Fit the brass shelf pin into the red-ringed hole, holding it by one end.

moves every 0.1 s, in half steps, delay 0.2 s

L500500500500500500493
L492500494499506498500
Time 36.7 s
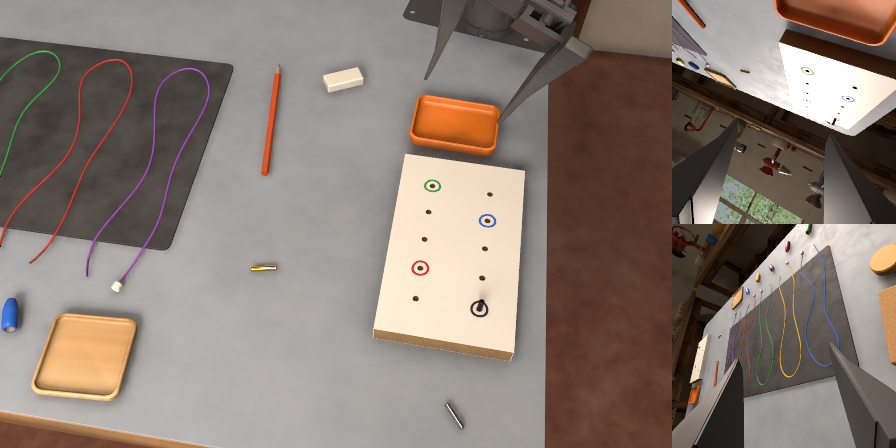C555 R371616428527544415420560505075 L532620369451558435587525457075

L479502485499514496492
L461502471497524490500
L446502455492534486493
L436502441489540482500
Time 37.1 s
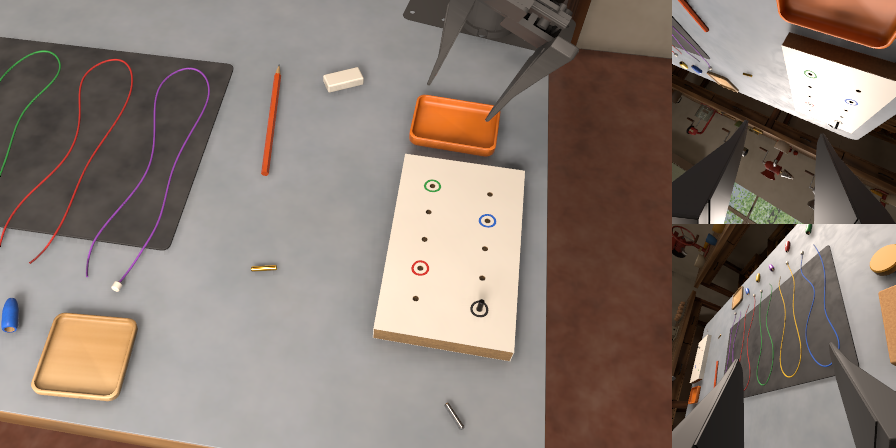C555 R371616428527544415420560505075 L530621369448559438585526454060

L430504434486544479493
L429508428484544479500
L427510429482546480492
L427516431484546479500
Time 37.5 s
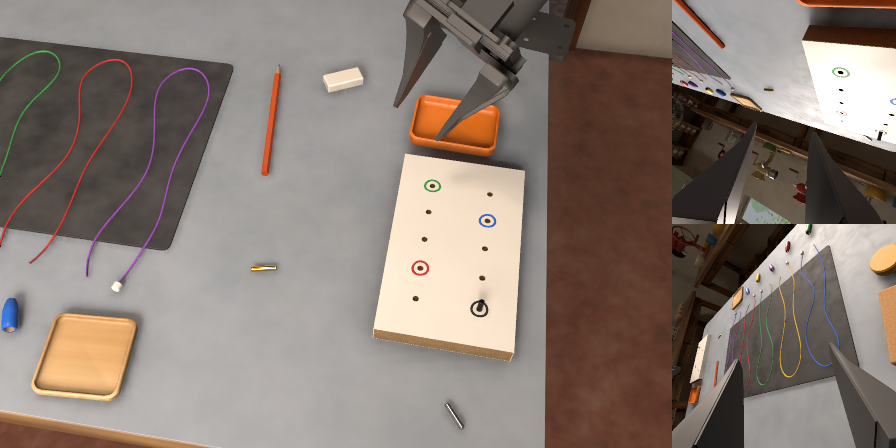C555 R371616428527544415420560505075 L520622362440562450575521437046

L429518430484546479493
L430522434484548479500
L433528437485548481492
L435532443487550481500
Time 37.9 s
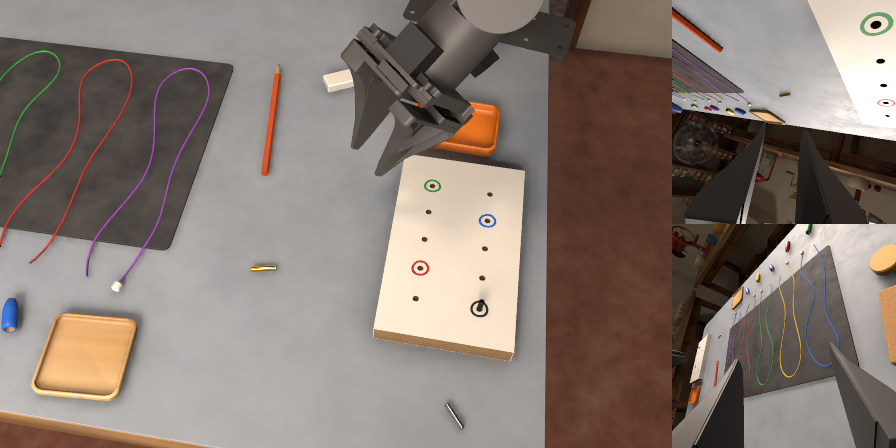C555 R371616428527544415420560505075 L508625353435566462560513421031

L439536450488550480493
L443538459490552480500
L448542470492552479500
L457542479495550481500
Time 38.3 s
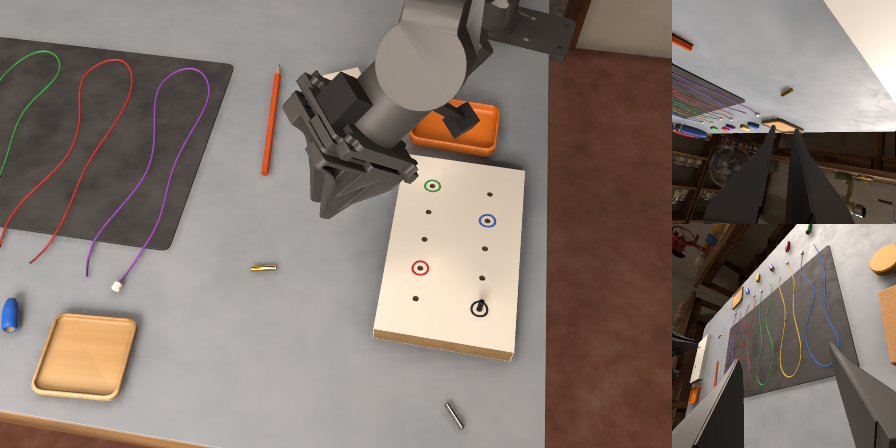C555 R371616428527544415420560505075 L497629343433569473541503409016

L468538488495546483500
L480530495498540484500
L488524501499532488500
L495518505500524492500
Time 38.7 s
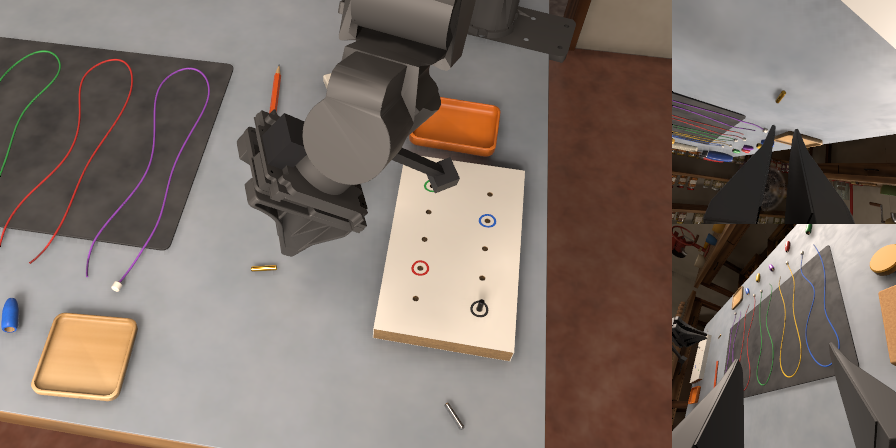C555 R371616428527544415420560505075 L489635338435574484520497402016

hold
hold
L500504506501508498500
hold
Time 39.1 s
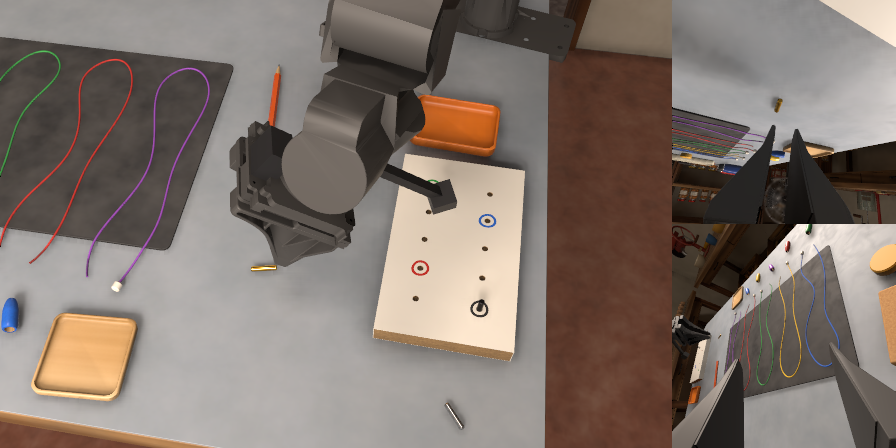C555 R371616428527544415420560505075 L489637338437577490510495401016

hold
L497502503501504502500
L487504499498504507500
L478506494495506514500
L471514493493508519500
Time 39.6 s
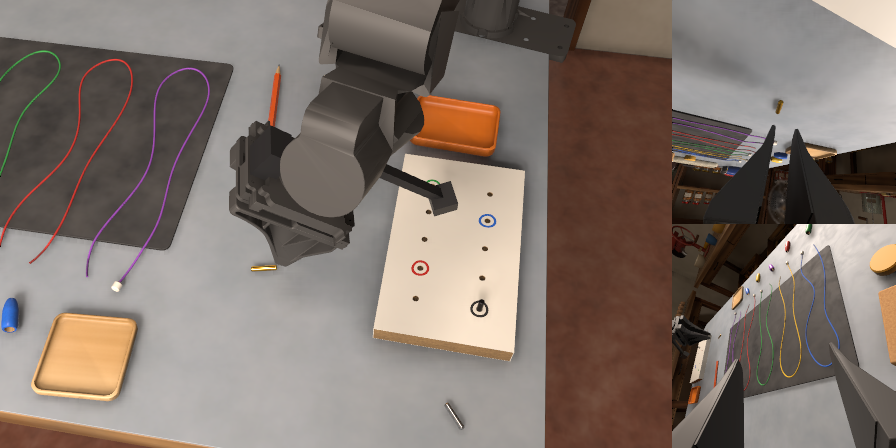C555 R371616428527544415420560505075 L489637338437578491508495400016

L469520494493510521500
L475526500496508518500
L485526504499506511500
L489520505500504506500
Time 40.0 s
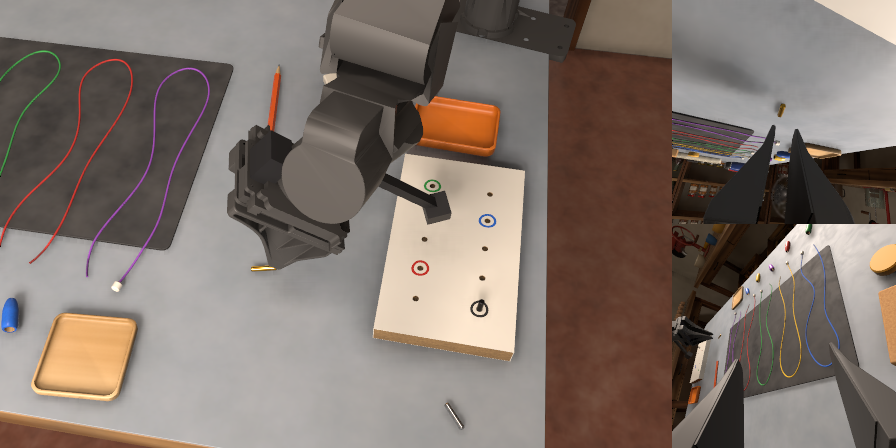C555 R371616428527544415420560505075 L487640338434575492506495400016

L493512504501504504500
L494506500
hold
hold
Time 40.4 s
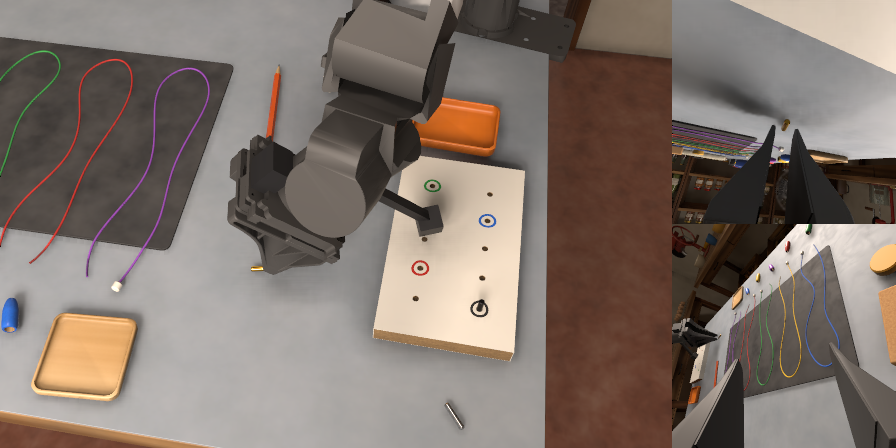C555 R371616428527544415420560505075 L486643339431572494505496400016

hold
L496502499496504501500
L496506499494506502500
L498508499
L498506499496506501500
L497504497
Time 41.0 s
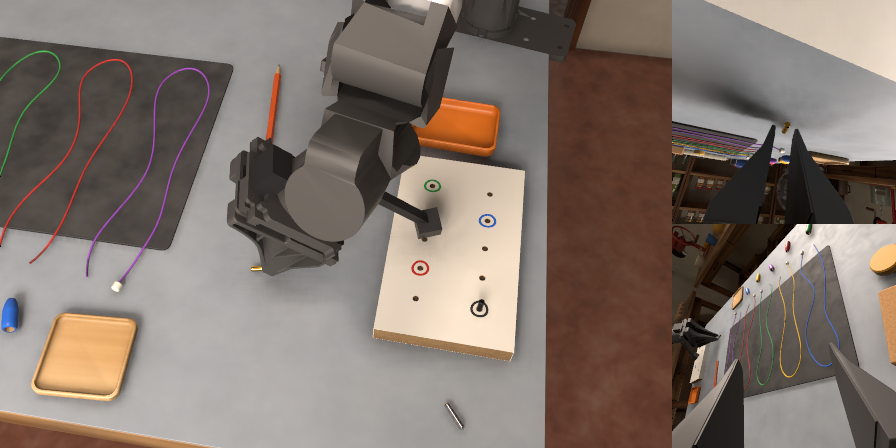C555 R371616428527544415420560505075 L485644340431572495504496400016

hold
L497502497496504501484
hold
hold
hold
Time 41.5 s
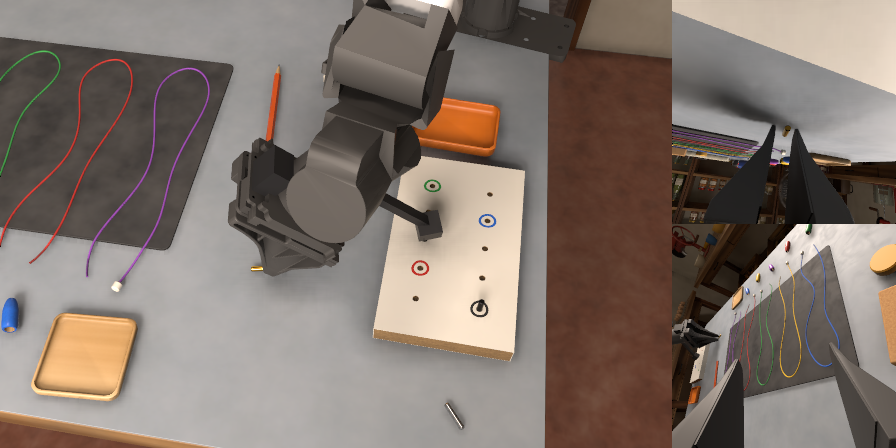C555 R371616428527544415420560505075 L485644340431572495503495400011

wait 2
L499492498492504494500
L503480497484504488500
L511466495475506476500
L523454492468504467500
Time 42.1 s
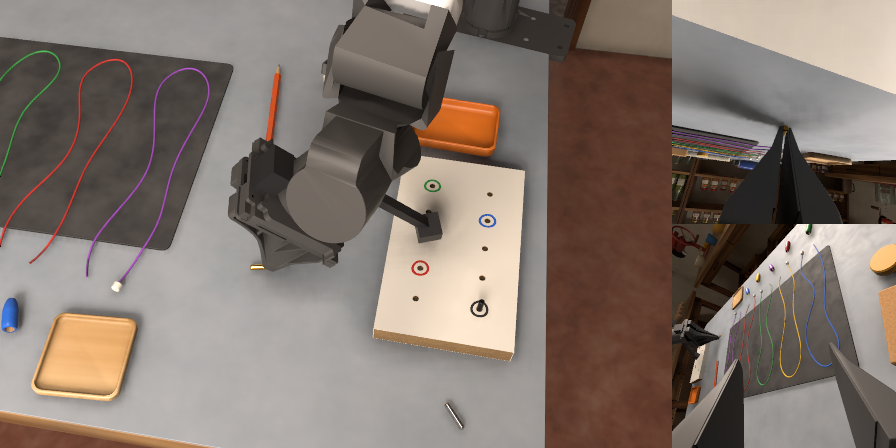C555 R371616428527544415420560505075 L485644340431572495502495400003

L535454491464502460500
L547456491463500454500
L556462491464498450500
L564466491467496447500
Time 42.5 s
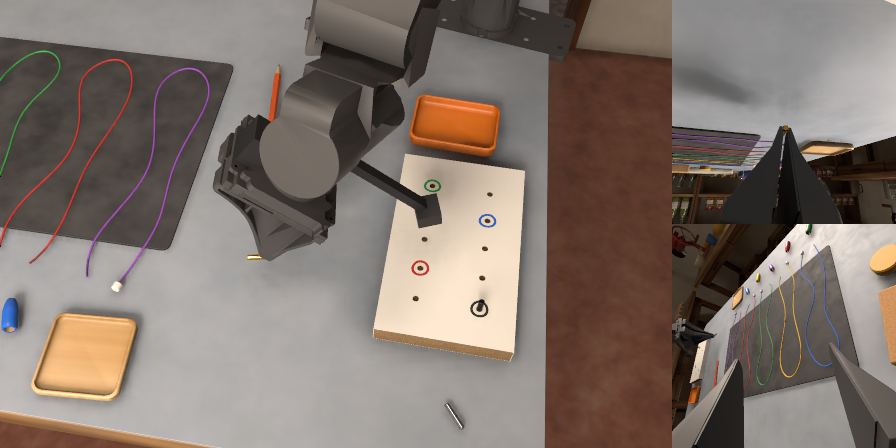C555 R371616428527544415420560505075 L485638339438577487498482402003

L571472493470494444500
L575474494474494441500
L577476494477494440500
L579480493483492436500
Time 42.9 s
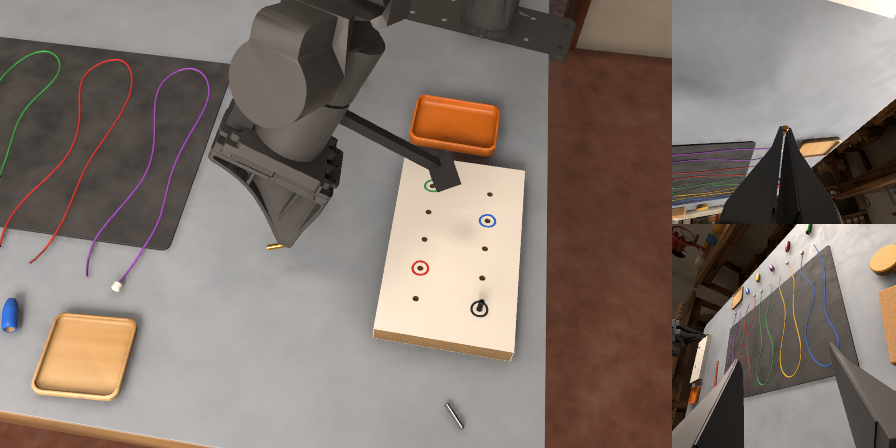C555 R371616428527544415420560505075 L491632338454585473493467406003

L579484493487492437500
L577490494493494436500
L576498496499494434500
L572500499503496433500
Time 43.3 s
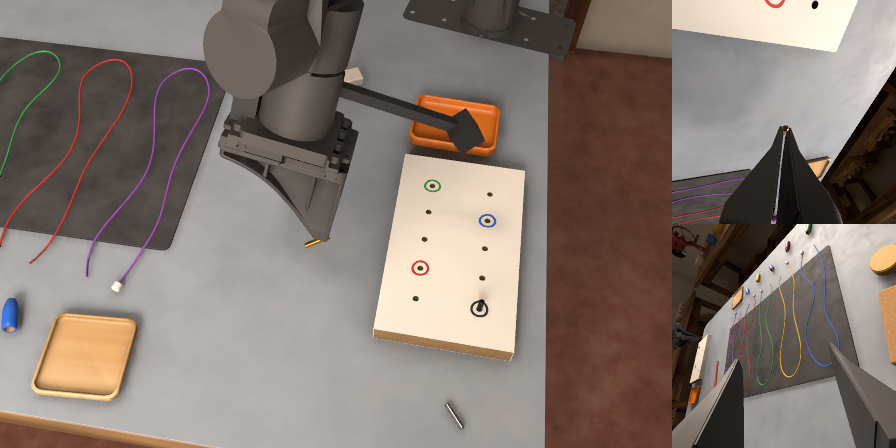C555 R371616428527544415420560505075 L499629337478590464486460409003

L569502502504496432500
L565504503507498434500
L561504504509498433500
L559504503511500435500
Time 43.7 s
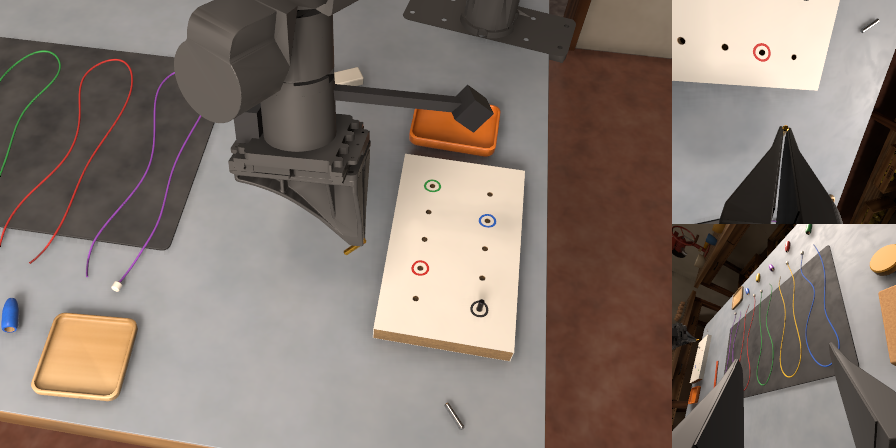C555 R371616428527544415420560505075 L506629336504593463478464409003

L555504504511502435500
L552504507512502437500
L547502506513504442500
L540500504511504449500
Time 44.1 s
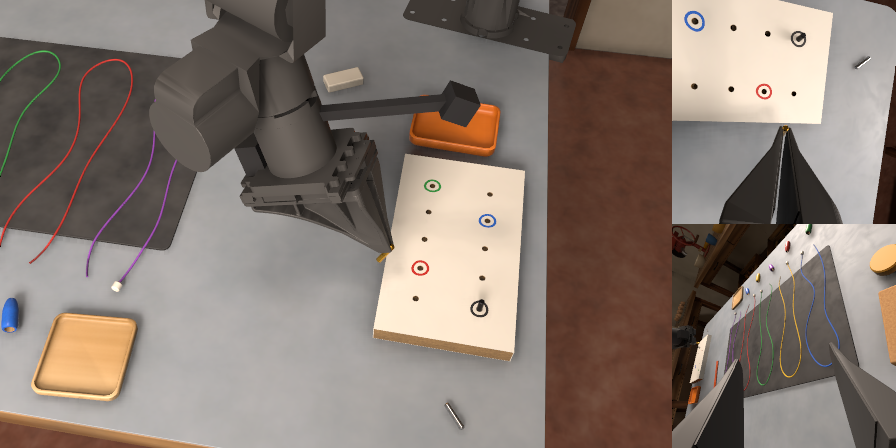C555 R371616428527544415420560505075 L512632336530590467471476408003

L532498502509504458500
L525496501506502467500
L519494501504502476500
hold
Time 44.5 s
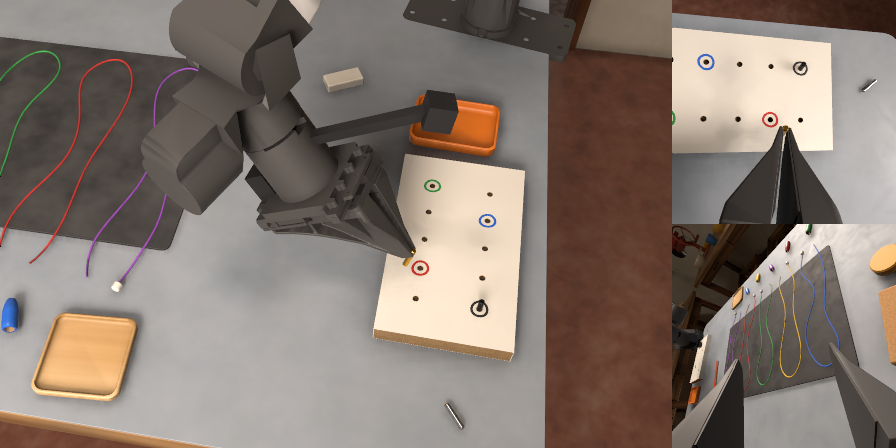C555 R371616428527544415420560505075 L517633336550582472465489407003

L511494501501500489500
L506496500
hold
hold
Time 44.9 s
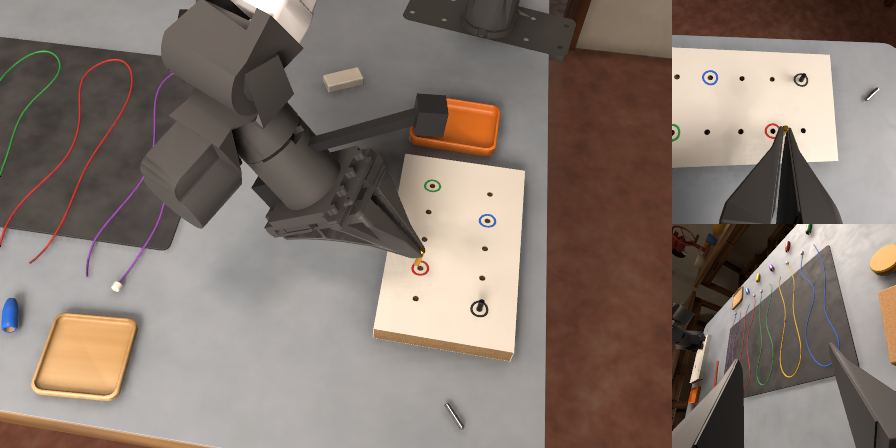C555 R371616428527544415420560505075 L519633336556578473463494407003

L504500499494498493500
L504502499489496489500
L507508502485496483500
L508512506485496481500
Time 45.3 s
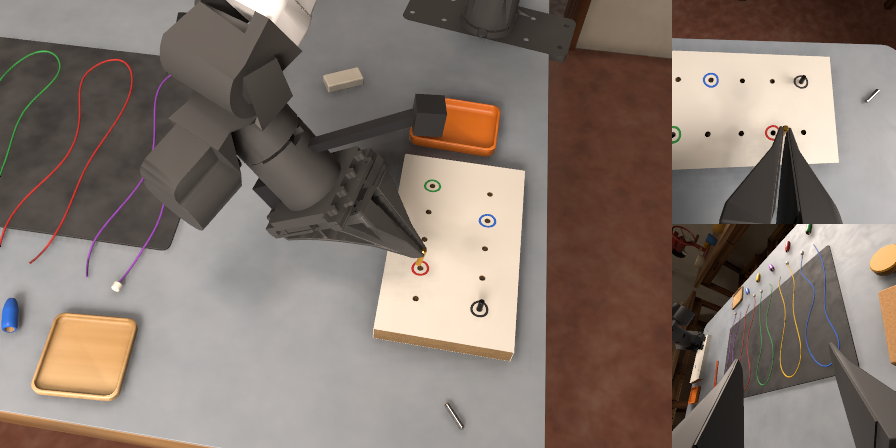C555 R371616428527544415420560505075 L519633336558577473463495407003

L506516507487498483500
L502516506492500488500
L499512502
L498508501496500495500
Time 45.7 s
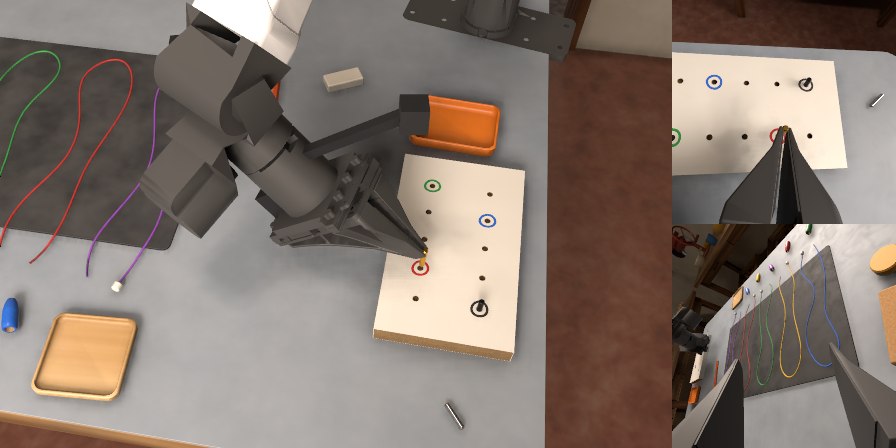C555 R371616428527544415420560505075 L520636337564571471463494407003

hold
hold
hold
hold
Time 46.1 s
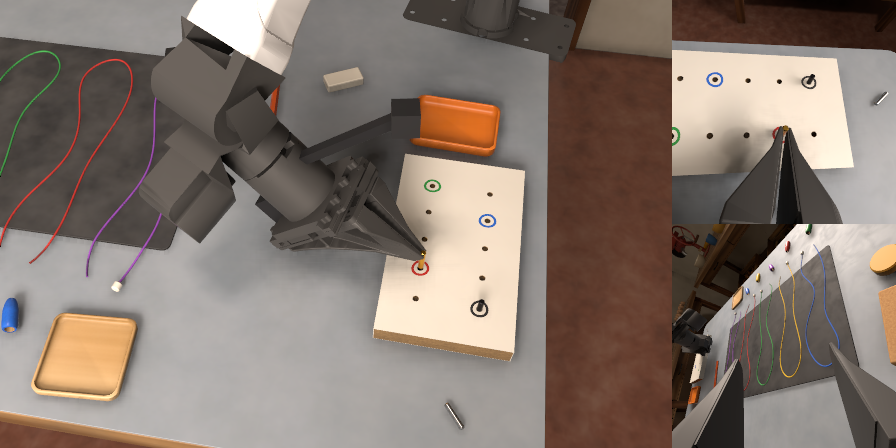C555 R371616428527544415420560505075 L520637338565570470463495407003

hold
L499500498496500499500
L499502498
L501504498
L501504498
L501506498
L499508498498498501500
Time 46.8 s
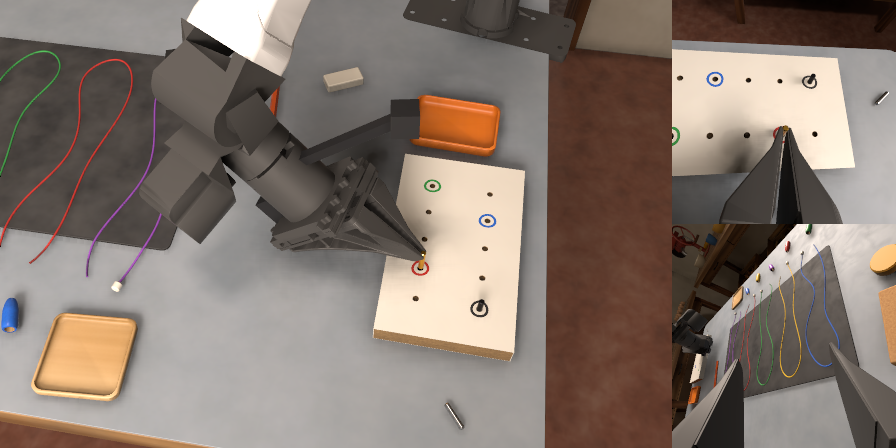C555 R371616428527544415420560505075 L520638338566569470463495407003

L498510501
L497514503501498502500
L495518505501496504500
L497516505502496506500
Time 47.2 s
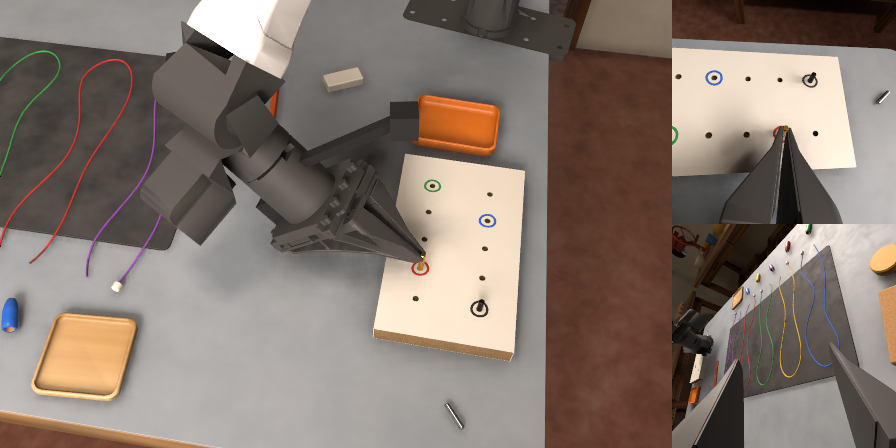C555 R371616428527544415420560505075 L520638338566569470463495407003

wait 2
L497514505
L497516505503498503500
L499518504
L499518504
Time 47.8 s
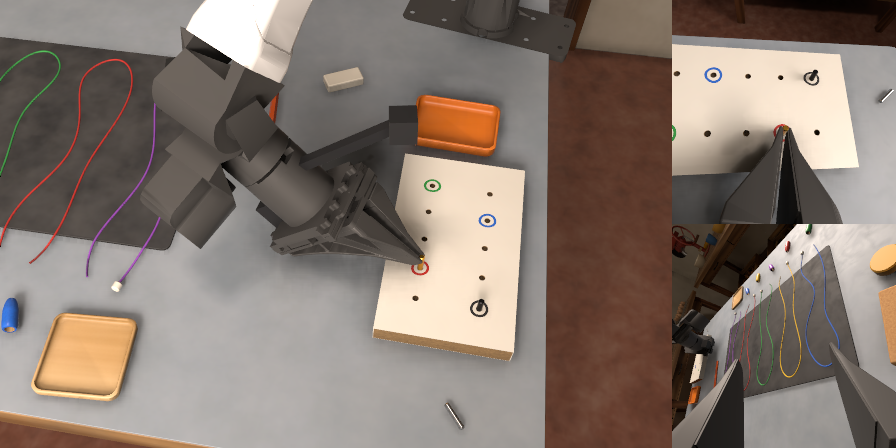C555 R371616428527544415420560505075 L520639338566569470463495407003

hold
hold
hold
L499510504501498504518
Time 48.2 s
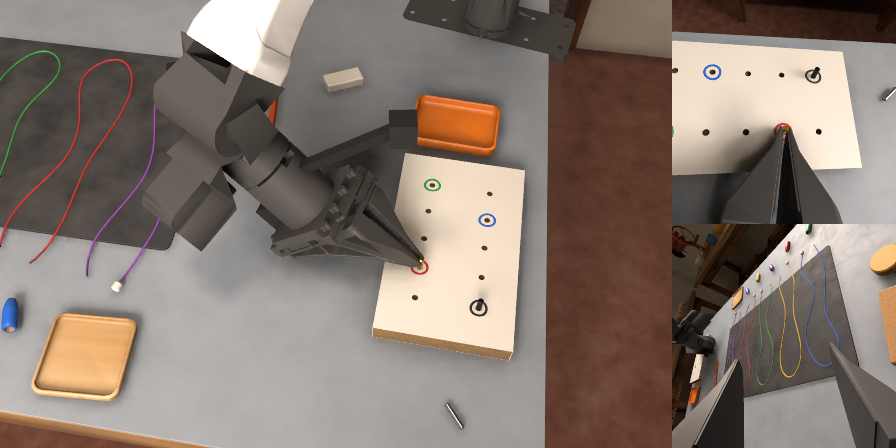C555 R371616428527544415420560505075 L520641338566570471463495407003

hold
hold
L497510503501498504500
L495502504502498506504
L493488506500500508500
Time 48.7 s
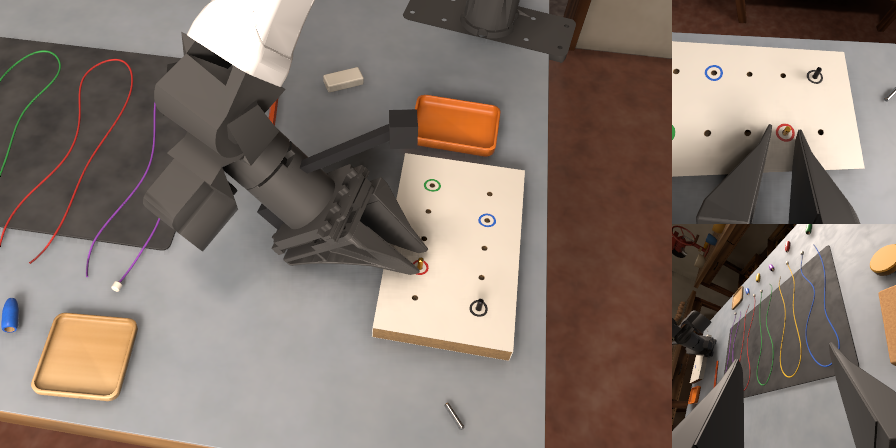C555 R371616428527544415420560505075 L520641338566569471463496407021

L486466510500502516506
L478442518501508527500
L471428524502512537506
L467426530504518545500
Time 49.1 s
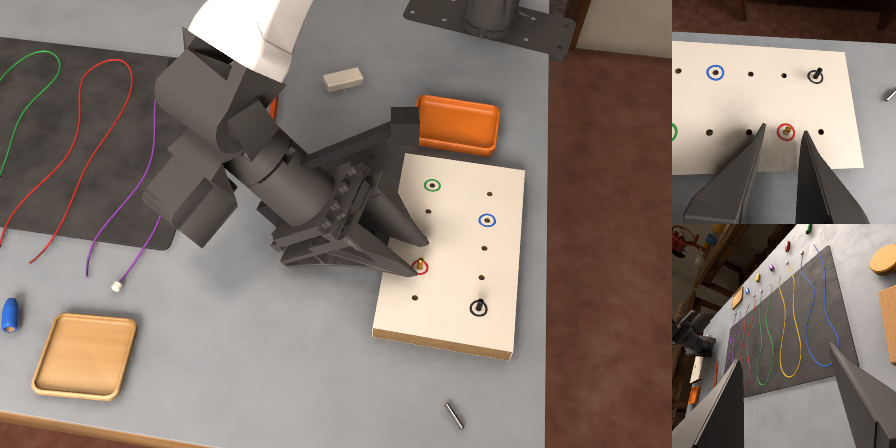C555 R371616428527544415420560505075 L520639339564571470464494407031

L465434530506520546500
L462448527506520546500
L465466522506518538500
L469480517506514529500
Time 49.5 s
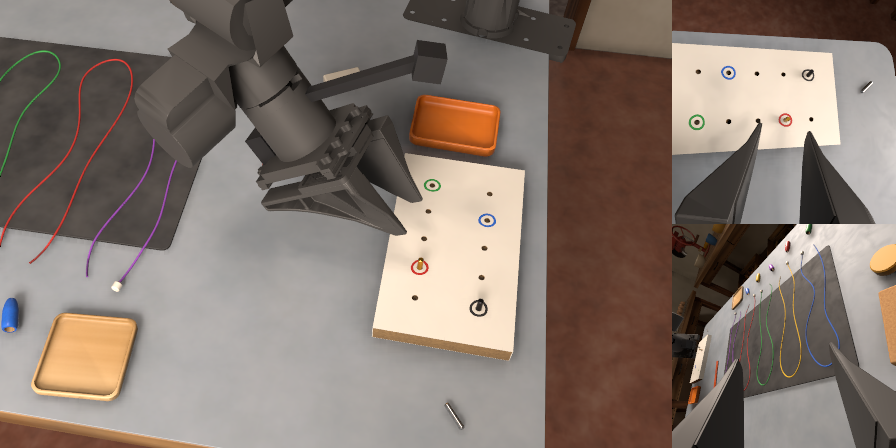C555 R371616428527544415420560505075 L516626342548580465460485410037

L476492511506510521500
L483498507
hold
hold
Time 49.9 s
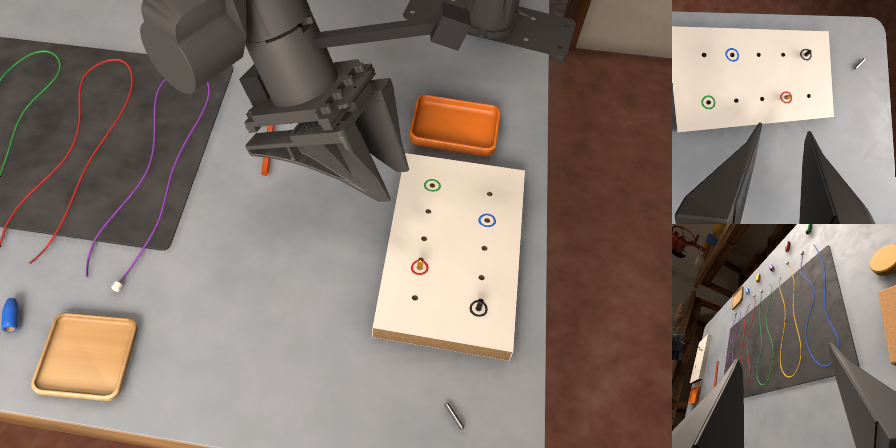C555 R371616428527544415420560505075 L513621345533587464457479412037

hold
hold
hold
hold
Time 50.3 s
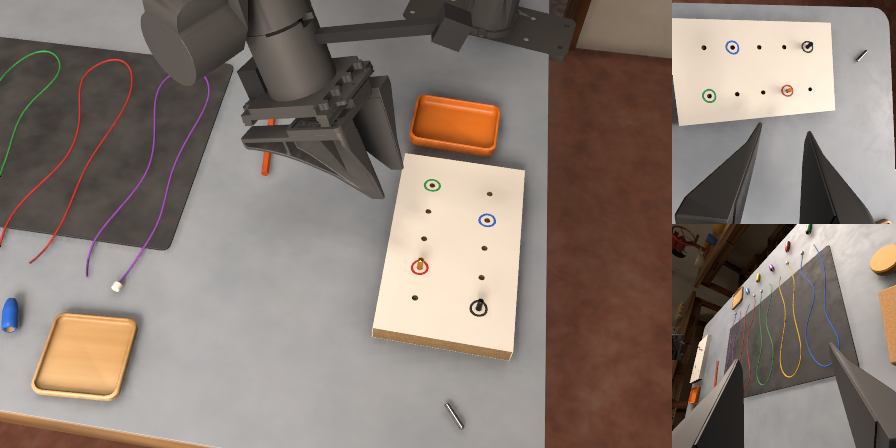C555 R371616428527544415420560505075 L512621346530588464457479412037

hold
hold
hold
hold
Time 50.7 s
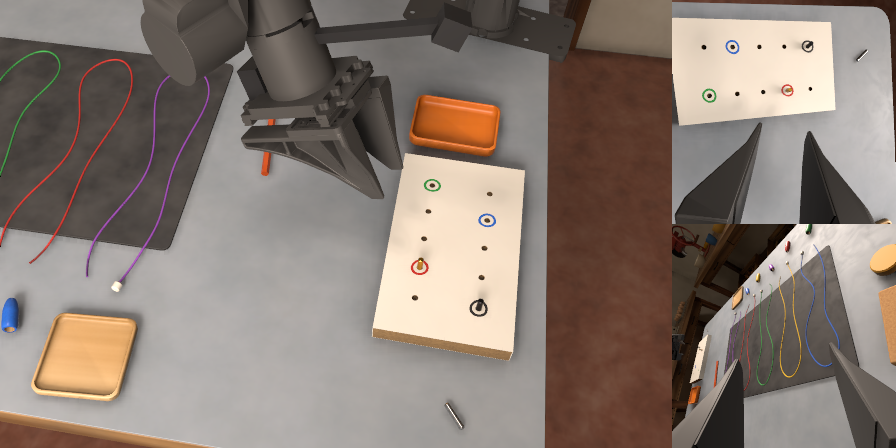C555 R371616428527544415420560505075 L512621346530589465457479412037

hold
hold
hold
hold
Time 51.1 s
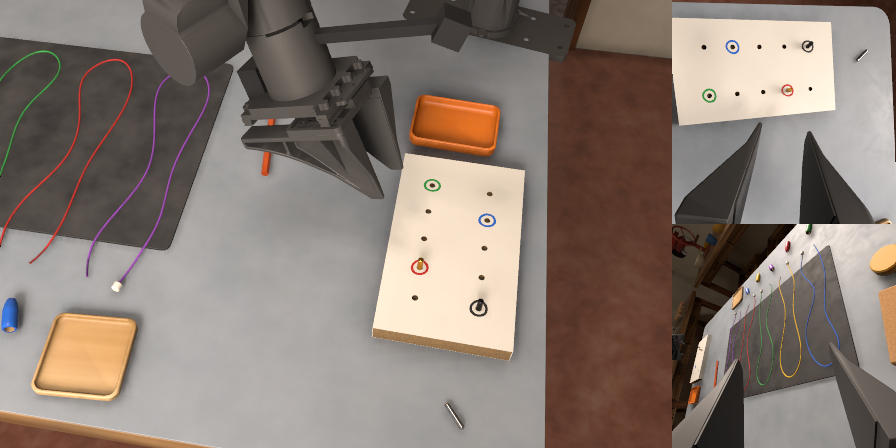C555 R371616428527544415420560505075 L512621346530589465457479412037

done
